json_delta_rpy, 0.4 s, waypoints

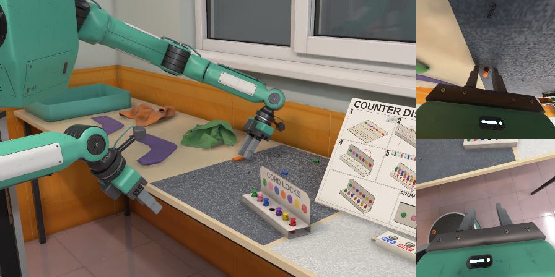R 444 -189 113, 42 46 -78, 74 -68 0, 49. L 576 439 20, -45 -32 -83, 58 -81 0, 31. Camera 766 -1111 552, -19 94 -29, 98 19 -2

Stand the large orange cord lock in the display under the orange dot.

{"right": {"position": {"x": -0.1, "y": 0.0, "z": 0.0}}, "left": {"position": {"x": -10.8, "y": -9.8, "z": -6.7}, "grip": 0.25}}
